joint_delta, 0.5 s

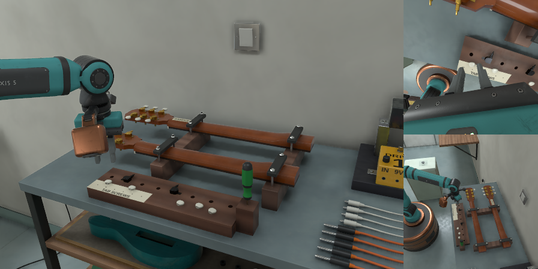R joints 26 1 99 0 80 127, 606 -259 101, 0 1 -100, 45 -89 -1, 29. Base. Camera -72 -845 555, 83 37 -42, 39 -92 -4

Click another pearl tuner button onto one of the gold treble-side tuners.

R510496538498466629500 B500500500
